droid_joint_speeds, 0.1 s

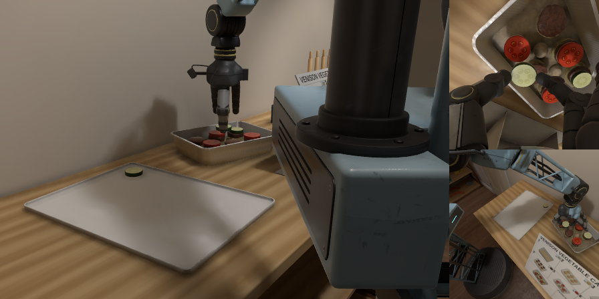R joints -13 56 12 79 -15 45 35, 816 282 111, 4 0 -100, 100 -7 4, 39, tips 0 -33 176, 30 114 166, 0 29 178, -30 114 165. Torso joints 643. Camera -340 304 398, 95 -2 -31, -2 -100 2

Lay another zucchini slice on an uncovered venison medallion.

[-0.02, 0.08, -0.19, -0.18, 0.17, 0.06, 0.48, 0.84, 0.000, 0.000, 0.000, 0.000, 0.000, 0.000, 0.000, 0.000, 0.000, 0.000, 0.000, 0.000, 0.001]
